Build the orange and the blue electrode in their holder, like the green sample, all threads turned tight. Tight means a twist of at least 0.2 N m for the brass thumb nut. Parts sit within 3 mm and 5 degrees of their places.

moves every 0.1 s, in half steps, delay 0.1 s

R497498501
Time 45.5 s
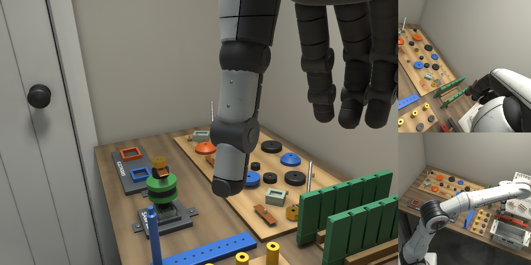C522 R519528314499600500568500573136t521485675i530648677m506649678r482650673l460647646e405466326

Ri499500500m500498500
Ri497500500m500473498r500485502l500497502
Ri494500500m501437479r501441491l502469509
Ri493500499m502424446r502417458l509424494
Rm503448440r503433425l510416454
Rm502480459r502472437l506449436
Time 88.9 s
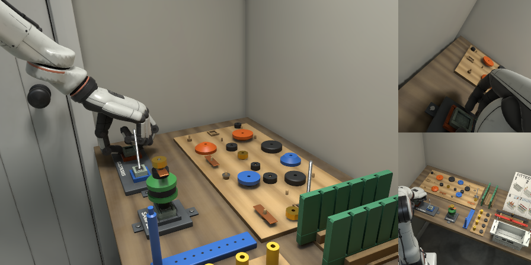C522 R451591439501600502593498537020t524537654i524596656m509561604r486558592l469556583e382461352

Rm500500501r500500501
Rr500500501
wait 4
R501500498
hold
hold
R514488490t500502500i500499500
R529480478t500505500i500495500
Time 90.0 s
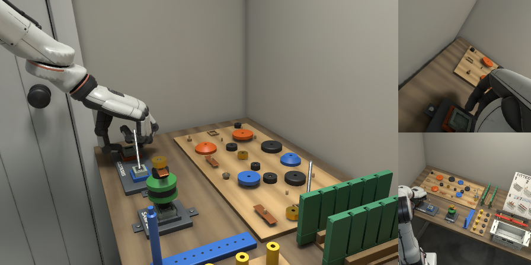C522 R451590439501600502593498537020t524537654i524596656m509561605r486557594l470556584e382461351

R546476466
R559478457i500495500
R565480452501506498500t500502500i500495500
R561484454501512498500
R550486464502522497500t500502500i500497500
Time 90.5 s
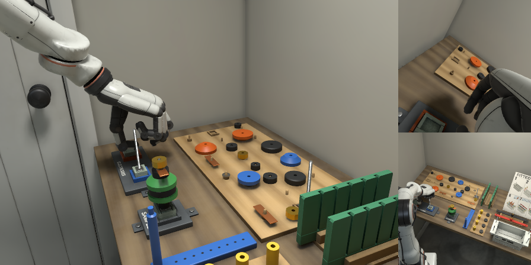C522 R464585430501600503593498536012t524542654i525590656m509561605r486557594l470556584e381461347

R537488472502532497500t500503500
R530490476503538495500t500503500i500499500
R529492478502538494500t501501499i501497499
R529492478501538496500t501507497i502491496m500500496r500500497l500500498
R529492478502538497500t500501500i500498500m499500500r500499500l501500500
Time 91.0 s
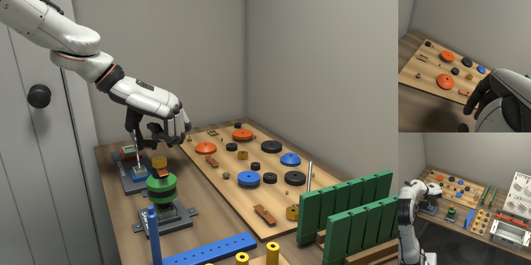C522 R475582422504600505600495508007t524546654i525587656m509561605r486557594l470556584e383461348

R529492478503536495500i499503501r500500501l500500501
R529492478502536494500i499505502
R529492478501538496500t500499501
R530490479502538497500
R530492479502536497500
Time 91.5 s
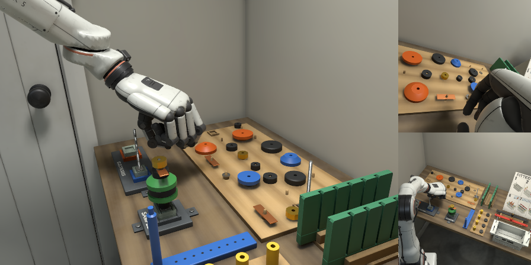C522 R484580416509599505596492473006t524547654i525586656m508561605r486557594l469556585e387462353

R529492478502536497500
R530492476503538495500
R530492476502538494500
R530492479501536496500
R530492479502536497500
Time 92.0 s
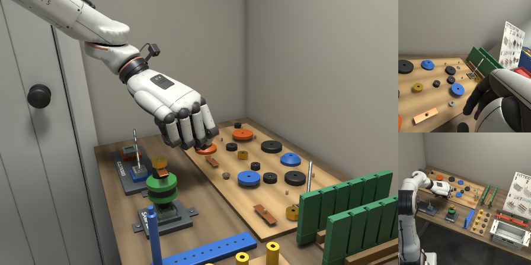C522 R492578411514599505583491444006t524547655i525586656m508561605r486557594l469556585e393464358

R529492478502536497500
R529492478502536497500
R531490478502536497500
R530492476502536497500
R529492478502536497500
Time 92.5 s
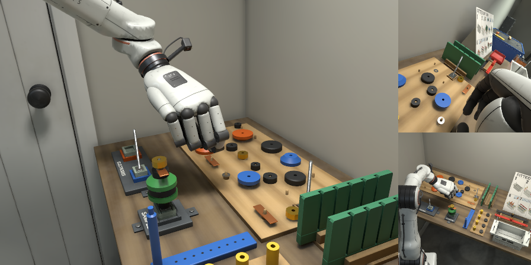C522 R501576405519598501555491417006t524547655i525586656m508561605r486557594l469556585e401468364

R529492478502536497500
R530492479503536495500
R531492478503536495500
R530492476504534498500
R529492478504536498500
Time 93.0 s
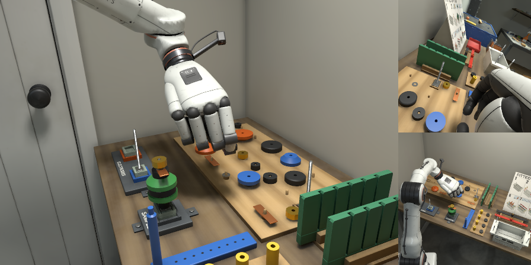C522 R510574399522598497523492403006t524547655i525586656m508561605r486557594l469556585e411474370

R530490476502536497500
R531490478502536497500
R530492476502536497500
R530492476503536495500
R531492478503536495500
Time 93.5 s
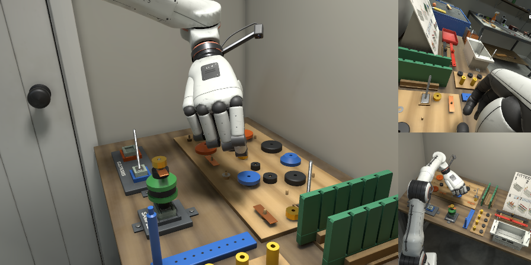C522 R518571393523597492489495401006t524547655i525586656m508561605r486557594l469556585e422482373

R531490478504534498500
R540490471504526498500
R551486462501518498500
R556484458
R556486458501502498500
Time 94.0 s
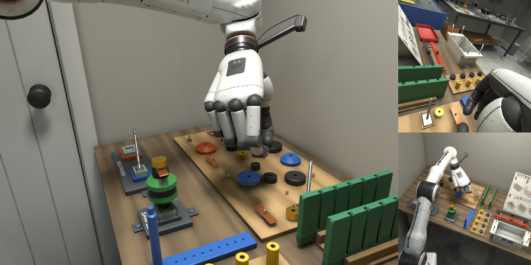C522 R529569386522597489461498408006t524547655i525586656m508561605r486557594l469556585e434493374

R548488462
R542492468
R529502478
R518508488
R507504493
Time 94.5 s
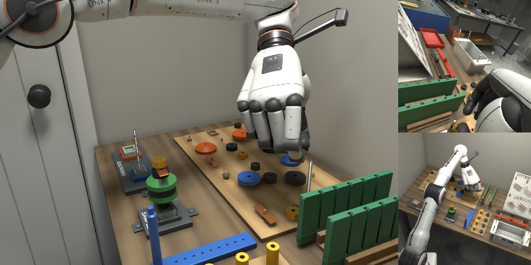C522 R542567377522597489460499408006t524547655i525586656m508561605r486557594l469556585e443501371

R501500498
hold
hold
hold
hold
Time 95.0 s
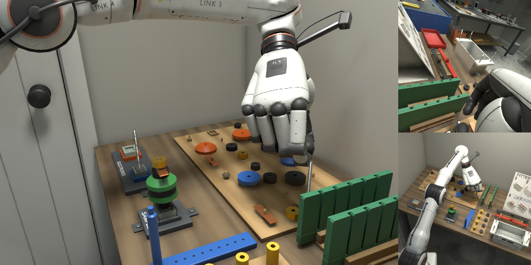C522 R543568376523597489460499408006t524547655i525586656m508561605r486557594l469556585e443502371

hold
R496496499
hold
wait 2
R505514496
R510530495
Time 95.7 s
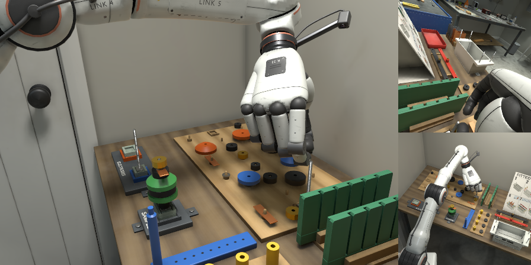C522 R543568376523597489460499408006t524547655i525586656m508561605r486557594l469556585e443502371

R509548497
R503556499498498499500
R498556499
R497554501
R498546499
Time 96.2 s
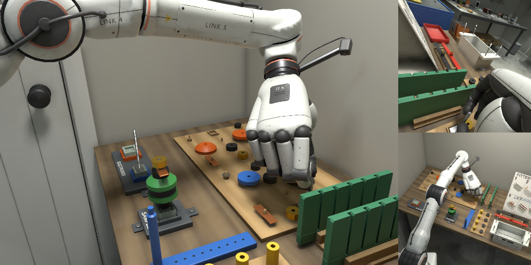C522 R545581375523597488461498408006t524547655i525586656m508561605r486557594l469556585e445506372

R497538501
R498526499
R497516501
R498508499
Rl501500500
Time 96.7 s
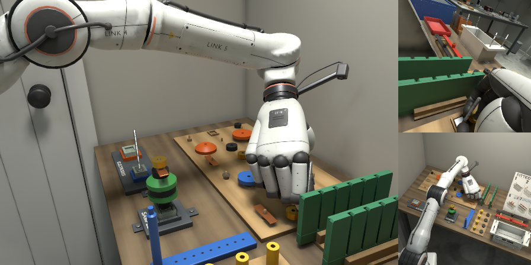C522 R545591375523597488461498408006t524547655i525586656m508561605r486557594l469556585e447508372

hold
hold
Rt500505500i501495500
R496496499
Rt500504500i500495500
Rt500503500i500495500
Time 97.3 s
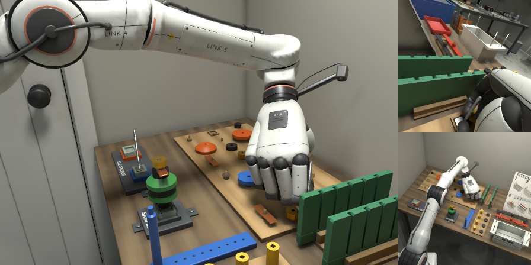C522 R545591375523597488461498408000t525551655i526582657m508561605r486557594l470556585e446508372

Rt500503500i500495500
Rt500503500i501495500
Rt500504500i501495500
Rt500501499i500499499r500500499
Rt501503497i500497497m501501497r500500496l500500497
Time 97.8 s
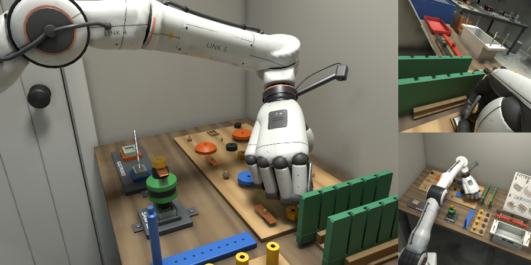C522 R544591375523597488461498408000t524554655i527577658m508561605r486557594l470556585e446508372

Rm501500495l501500496
Rt500504498i500496498r500500496
Rm500500495r500500496l501501496
Rm500500496r500500496
Rm500500496r500501496l500501497
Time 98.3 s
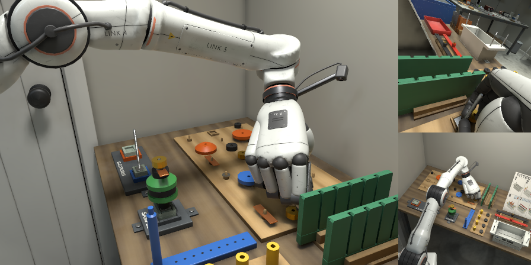C522 R545591375523597488461498408000t524554654i526577656m509562598r486557588l470557579e446508372

Rm500500496r500501496l500501497
Rm500500496r500501496l500501497
Rm500500496r499501496l500501497
Rm500501496r499501497l500501497
hold
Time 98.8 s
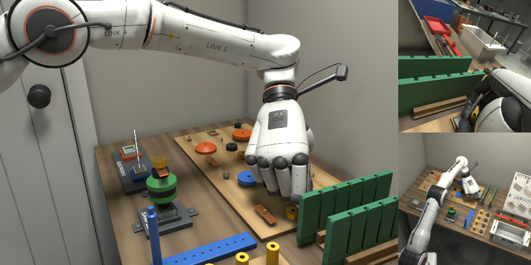C522 R545591375523597488461498408000t524554654i526577656m510562592r486558582l469558574e446508372

Rm500502498r500502498
hold
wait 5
R498490499
R498480499
R498470499
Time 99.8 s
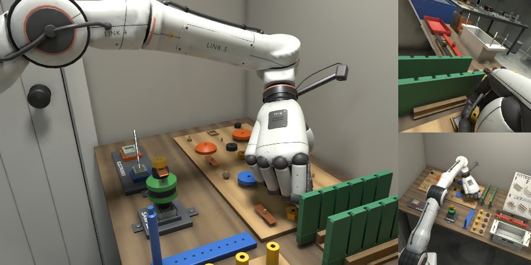C522 R545590375523597488461498408000t524554654i526577656m510564589r486560580l469559573e446508372

R494462501500498500500
R485458509500492500500
R472460517498482499500
R464470522498472499500
R460480524498466499500
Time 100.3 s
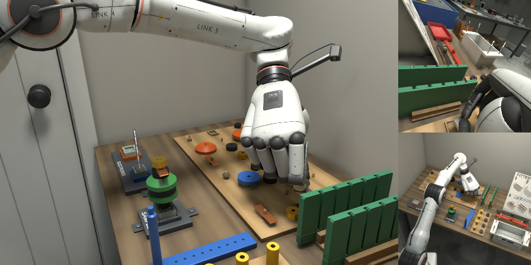C522 R542581377524596490468498405000t524554654i526577656m510564589r486560580l469559573e441500372

R459486523500464500500
R459488523500464500500
R460488524500464500500
R460488524497464501500
R460486524497464501500
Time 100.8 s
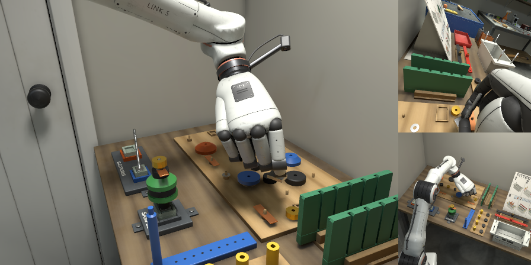C522 R532578384527596498501498400000t524554654i526577656m510564589r486560580l469559573e425482369

R460488524500464500500
R460488524500464500500
R460488524500462500500
R461486523500464500500
R461486523500464500500
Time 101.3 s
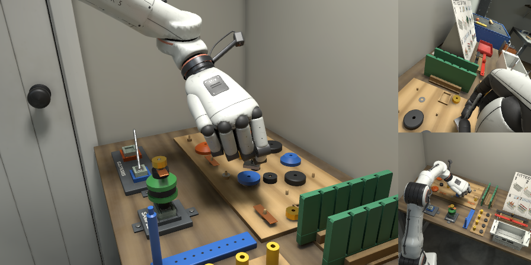C522 R521575392526596506536496407000t524554654i526577656m510564589r486560580l469559573e411471364

R460488524500462500500
R460488524500462500500
R461488523500464500500
R461488523500462500500
R463488524500464500500
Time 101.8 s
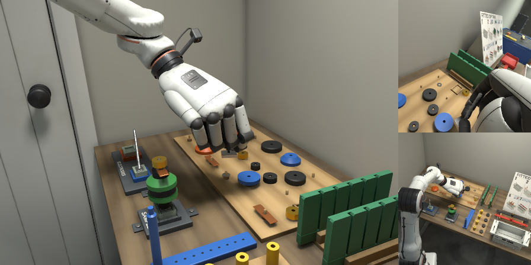C522 R512573398523596513564495423000t524554654i526577656m510564589r486560580l469559573e397465356

R463488524500464500500
R463488524500464500500
R461490523500462500500
R463492524500462500500
R463496524500464500500
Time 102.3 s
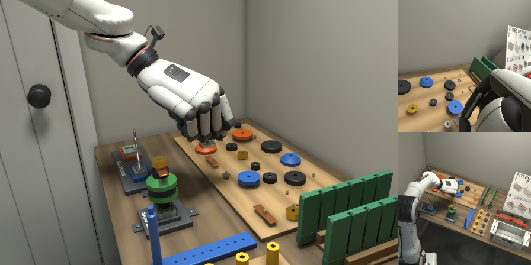C522 R500570406517596520588494453000t524554654i526577656m510564589r486560580l469559573e386461348

R463498524500464500500
R463498524500462500500t502503499i501496498r499501499l500501500
R465496525500464500500
R465498525502464501500
R465498525502462501500
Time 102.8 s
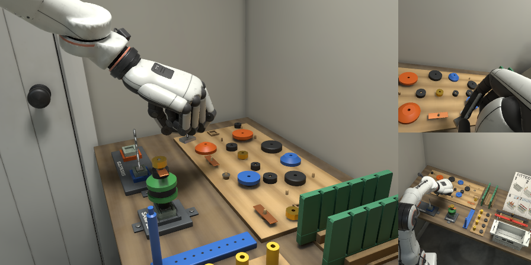C522 R490570414510597523599493487000t525554654i527577656m510564589r485561579l469560572e379460342

R465500525500464500500
R467498524500466500500
R470500521502470501500
R474498519502472501500
R476500518499474502500
